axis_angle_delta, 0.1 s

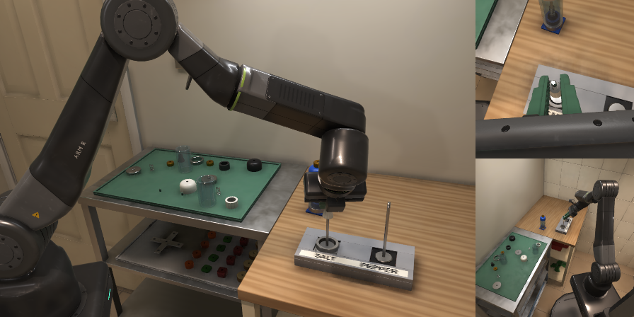R 660 37 141, 16 62 -77, 97 -26 -1, 13. Base. Camera 364 -651 603, 14 89 -43, 98 -19 -7

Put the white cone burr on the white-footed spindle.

position: 0.0 0.0 -3.6; rotation: -0.75 -0.42 -0.51 0.1; gripper: 0.0
base: 0.0 0.0 0.0
